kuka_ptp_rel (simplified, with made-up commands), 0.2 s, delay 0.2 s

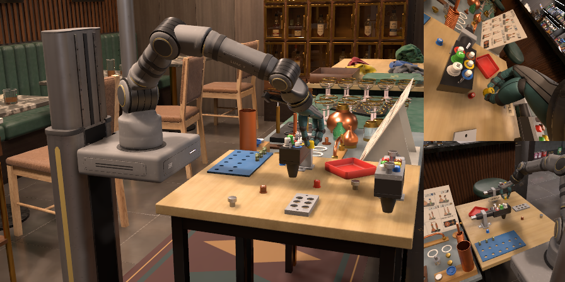R joints 39 44 41 78 9 50 -73, 576 -2 127, 0 0 -100, 53 85 0, 11, tips 13 29 105, 20 52 105, 6 52 105. Torso joints 519. Base. Camera 857 -1341 488, -38 89 -25, 92 38 -3

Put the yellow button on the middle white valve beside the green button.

PTP_REL {A1 -3.09, A2 3.41, A3 1.30, A4 -5.79, A5 -2.62, A6 9.10, A7 -6.83}
GRIP(0.0)
